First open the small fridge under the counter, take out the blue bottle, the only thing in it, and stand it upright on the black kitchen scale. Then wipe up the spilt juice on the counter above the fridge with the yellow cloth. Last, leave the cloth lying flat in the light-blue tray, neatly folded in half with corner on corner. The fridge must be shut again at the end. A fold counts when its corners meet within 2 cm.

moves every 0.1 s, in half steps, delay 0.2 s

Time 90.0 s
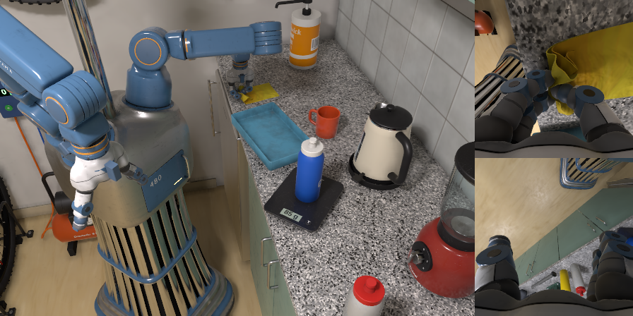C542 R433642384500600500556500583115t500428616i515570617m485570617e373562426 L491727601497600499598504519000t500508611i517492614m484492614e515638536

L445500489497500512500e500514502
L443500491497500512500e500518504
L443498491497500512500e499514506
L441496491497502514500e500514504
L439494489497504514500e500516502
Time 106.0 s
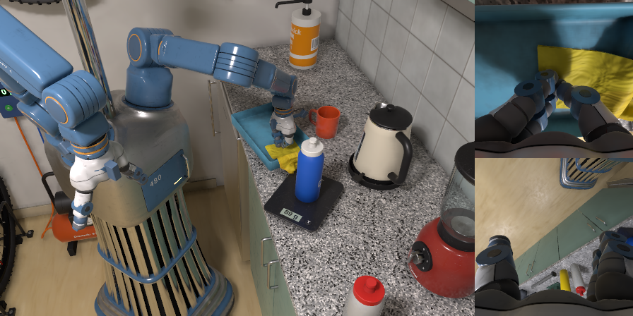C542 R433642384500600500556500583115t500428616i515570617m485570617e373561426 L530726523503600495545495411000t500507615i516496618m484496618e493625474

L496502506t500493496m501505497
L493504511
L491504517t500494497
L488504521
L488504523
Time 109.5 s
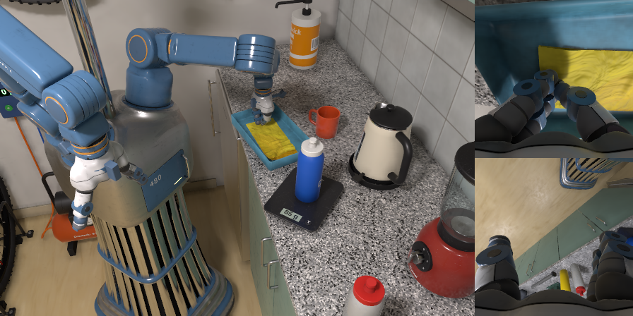C542 R433642384500600500556500583115t500428616i515570617m485570617e373561426 L514726555500600502543502410000t500505615i516496618m484496618e506628491

L500466498t500501499i499499500m501499500
L503454492t500518503i499482504m501482504e487470487
L503448484t500535502i499464501m501464501e482468480
L509442469t500538501i499462500m501463500e471458467
L514436453500502500500t500527499e459450458
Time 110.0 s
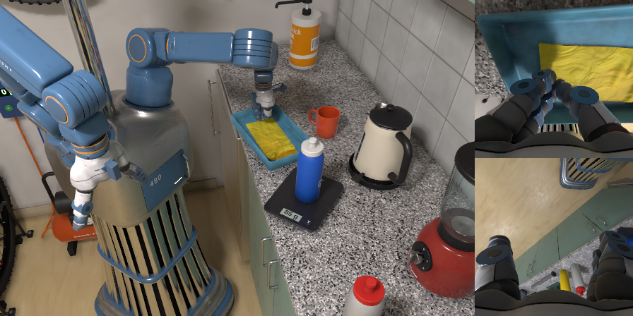C542 R433642384500600500556500583115t500428616i515570617m485570617e373561426 L514717553500600502543502410008t500517617i516486620m484486620e503621488

L515434443498502500500t500516498i500485498m500484498e452452452
L515434439t500509498i500489498m500489498
L517436437
L517438439498502500500
L514450451
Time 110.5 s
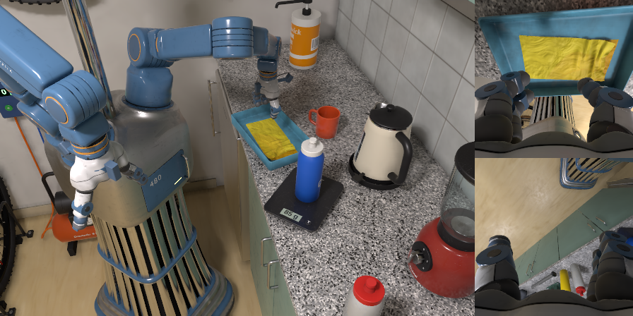C542 R433642384500600500556500583115t500428616i515570617m485570617e373561426 L518699538500600501542501409066t500546616i515457618m485457618e488608476

L509464467e470488477
L503482484
L501496494
L500500500
hold
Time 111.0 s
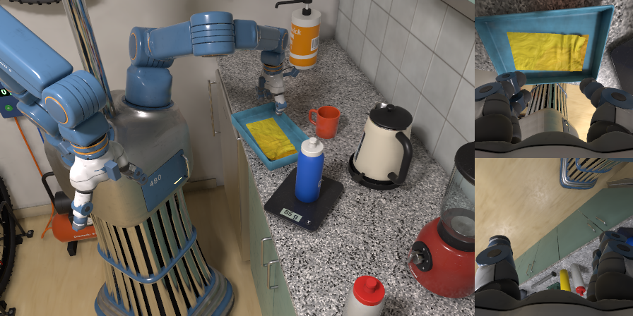C542 R433642384500600500556500583115t500428616i515570617m485570617e373561426 L520690529500600500542500409070t500547616i515454618m485455618e481604471

L502504500t500497500i500503500m500503500
L510528497500498500500t500491500i500508500m500508500
L521554492500496500500t500488500i500512500m500512500
L525564490500494500500t500491500i500509500m500508500
L525564490500494500500t500496499i500504499m500504499
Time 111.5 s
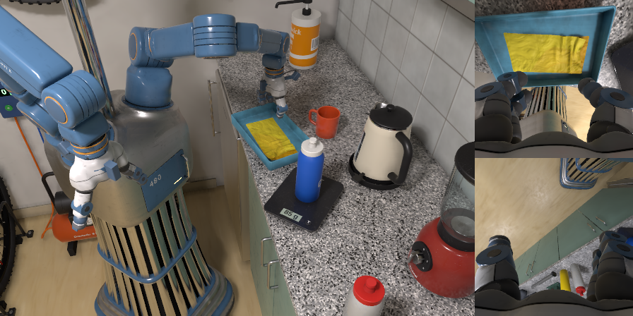C542 R433642384500600500556500583115t500428616i515570617m485570617e373561426 L522697528500600500543500410059t500541616i515459618m485460618e484607471

L523564490500494500500t500499500i500502499m500502499
L523564490500494500500t500498499i500503499m500503499
L519560492500494498500t500493499i500507499m500507499
L515554493500496498500t500499500i500501500m500501500
L508542497t500495499i500504499m500504499
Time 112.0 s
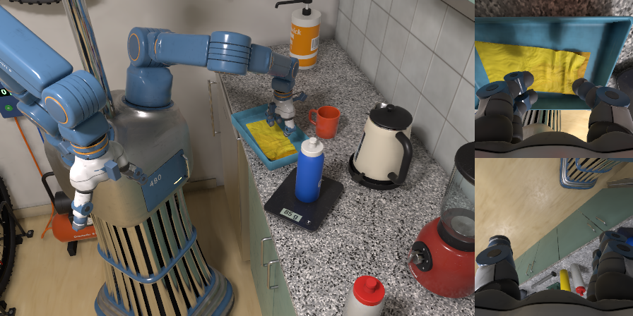C542 R433642384500600500556500583115t500428616i515570617m485570617e373561426 L529715526499600500548501412047t500535615i515466617m485466617e490619473

L502534500t500501501i500500501m500500501
L500530500t500498500i500502500m500502500
L500528500t500502501i500499501m500499501
L500518500
L500508500
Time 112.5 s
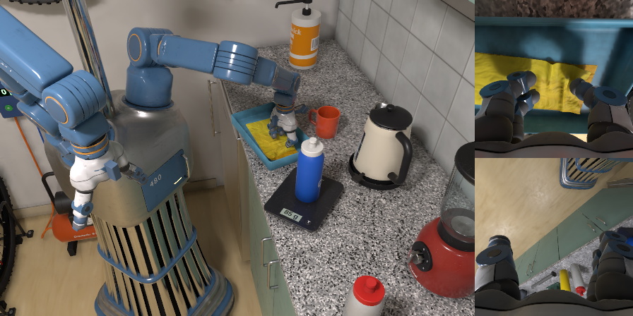C542 R433642384500600500556500583115t500428616i515570617m485570617e373561426 L530725525500600500549500413042t500533615i515468617m485468617e494625474

hold
L498502500
L498504500
L500504502
hold
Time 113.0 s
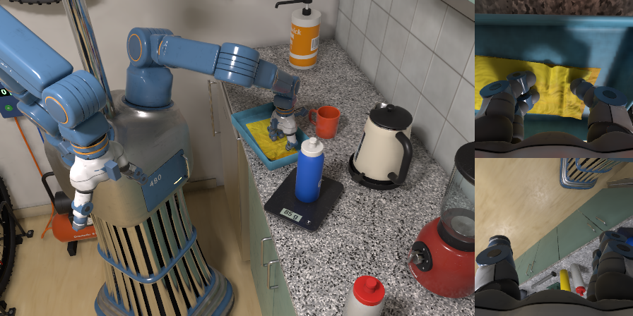C542 R433642384500600500556500583115t500428616i515570617m485570617e373561426 L530726525500600500549500413043t500534616i515467617m485468617e494626474

L498504500
hold
hold
L500504498t500507501i500494500m500493500
Lt500509501i500491500m500491500
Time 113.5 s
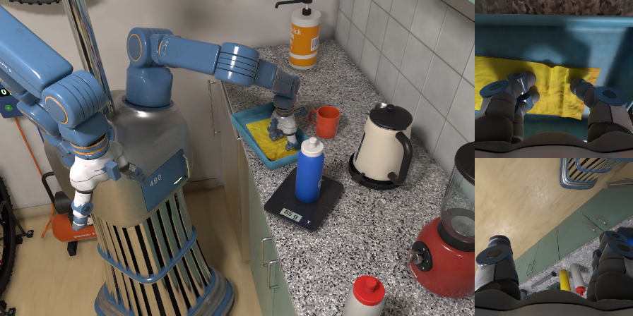C542 R433642384500600500556500583115t500428616i515570617m485570617e373561426 L530726525500600500549500413043t500534616i515468617m485468617e494626474

L502504496t500510501i499491500m500491500
L502504494t500510500i499492499m500492499
L502506494
L502506494t500507500
Li500497500m500498500
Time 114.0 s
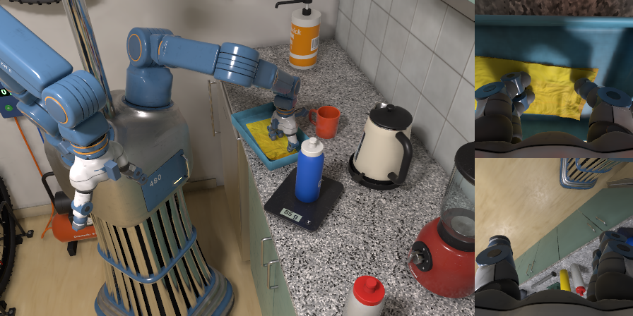C542 R433642384500600500556500583115t500428616i515570617m485570617e373561426 L531726524500600500549500413058t500540616i515459617m485459617e494626474

Lt500500501i501500500m500500501
L500504498t500495499i501504500m500504500
Lt500491499i501508500m500508500
Lt500490498i500509499m500509499
Lt500492499i500507500
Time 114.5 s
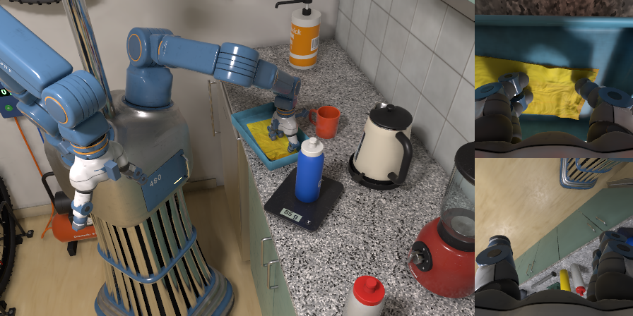C542 R433642384500600500556500583115t500428616i515570617m485570617e373561426 L531726524500600500549500413056t500538615i515460617m485459617e494626474

Lm500505500
Lt500498500
Lt500500501
Lm500501500
L500502498498498500500t500502501i500500501m500499500
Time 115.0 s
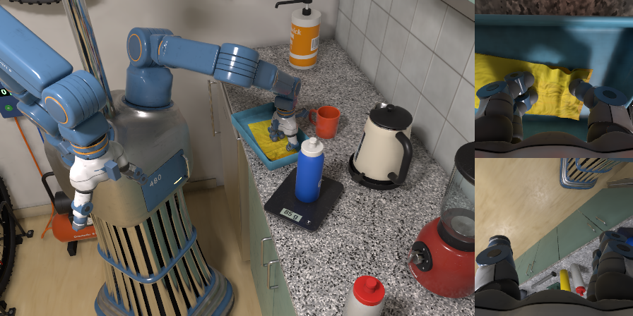C542 R433642384500600500556500583115t500428616i515570617m485570617e373561426 L531726524500600500549500413043t500532614i515466617m485466617e494626474

L502504496t500507502i500496501m500496501
L502504494t500511502i500493501m500493501
Lt500512501i500492501m500492501
L502502496t500512500i500492500m500492500
Lt500510500i500492500m500493500
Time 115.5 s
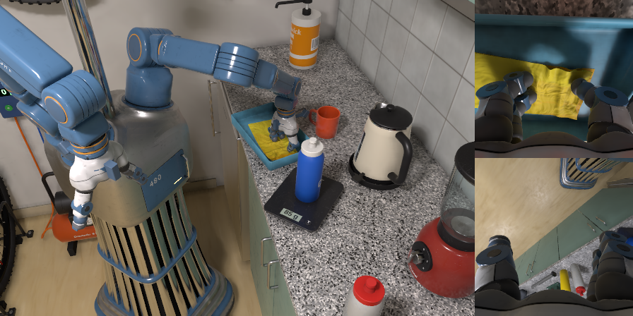C542 R433642384500600500556500583115t500428616i515570617m485570617e373561426 L531726523500600500550500413053t500537616i515462617m485462617e494626474

L500498498t500508500i500493500m500494500
L500494500t500506500m500495500
L500488500t500503500i500497500m500498500
L500482500t500499500i500501500m500501500
L498472502t500493500i500505500m500505500
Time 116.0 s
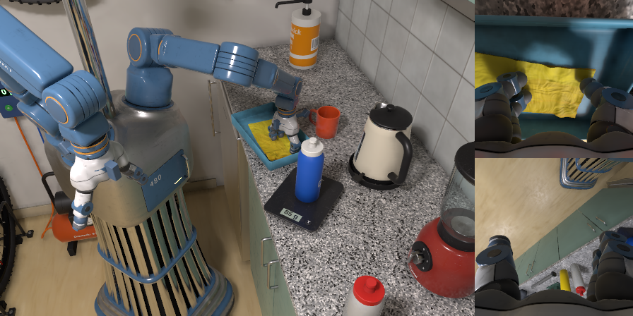C542 R433642384500600500556500583115t500428616i515570617m485570617e373561426 L531725523500600500550500413070t500548616i515455617m485455617e493624474

L498462504t500497500i500503500m500502500e490480495
L485452507500504502500t500496500i500503500m500504500e485472493
L469444509500510502500t500499500i499500500m501500500e479458492
L463438515500512500500i500499500m500499500e476450494
L467432515500510500500i500499500m500499500e474448496
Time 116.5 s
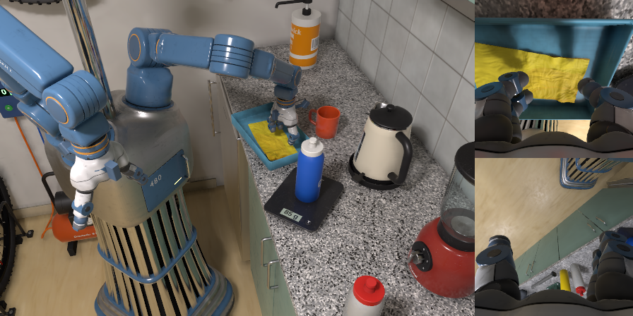C542 R433642384500600500556500583115t500428616i515570617m485570617e373562426 L528714524499600500547500411063t500544616i515458617m485458617e489617473

L472428518e474450500
L478426518e474452502
L483436515
L489450511
L493472507
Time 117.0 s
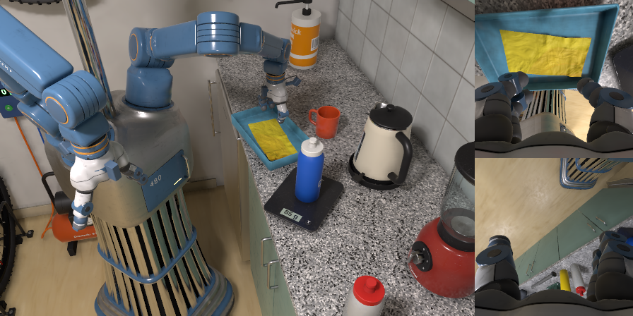C542 R433642384500600500556500583115t500428616i515570617m485570617e373562426 L521694529500600500543500409063t500544616i515457617m485458617e482603473

L498490504
hold
hold
hold
hold
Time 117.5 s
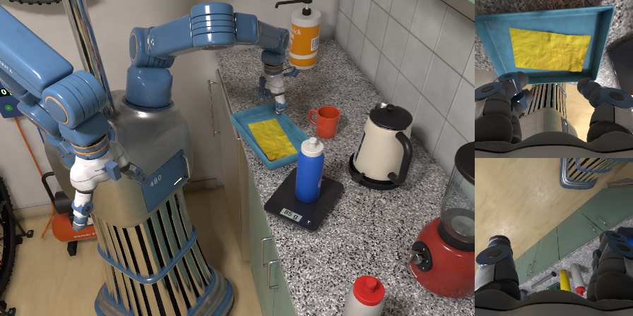C542 R433642384500600500556500583115t500428616i515570617m485570617e373562426 L520690530499600500543500410063t500544616i515457617m485458617e481601473

hold
hold
hold
hold
hold
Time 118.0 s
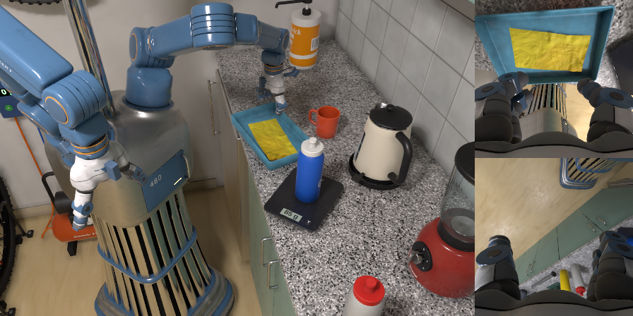C542 R433642384500600500556500583115t500428616i515570617m485570617e373562426 L520691530499600500543500410063t500544616i515457617m485458617e481601473

hold
hold
hold
hold
hold
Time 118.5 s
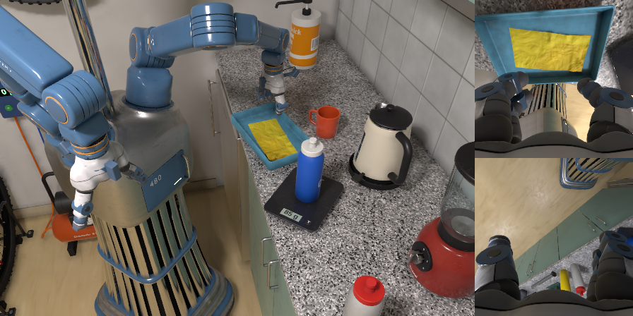C542 R433642384500600500556500583115t500428616i515570617m485570617e373562426 L520691530499600500543500410063t500544616i515457617m485458617e481601473

hold
hold
hold
hold
hold
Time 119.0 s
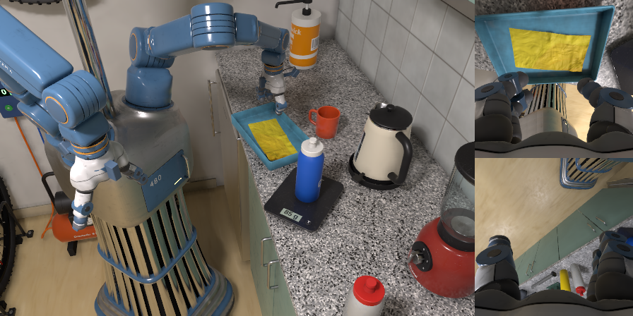C542 R433642384500600500556500583115t500428616i515570617m485570617e373562426 L520691530499600500543500410063t500544616i515457617m485458617e481601473

done
